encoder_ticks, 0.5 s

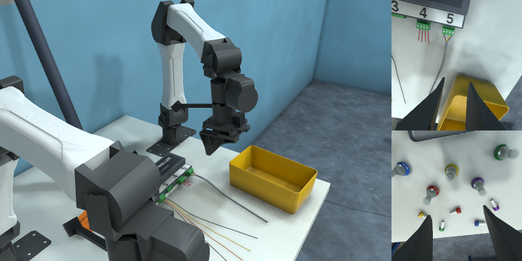R joints 2 23 77 78 91 -1, 398 -293 118, 3 -2 -100, -5 100 -3, 75. L joints 26 -2 108 68 93 26, 278 183 108, 11 1 -99, 0 100 1, 35. Camera 662 -496 606, -47 73 -50, 84 54 0
2070,2308,2929,2934,3088,2039,75,2343,2030,3279,2823,3107,2341,35

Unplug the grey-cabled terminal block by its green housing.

2070,2308,2928,2934,3088,2039,75,2463,1995,3401,2735,3126,2459,35
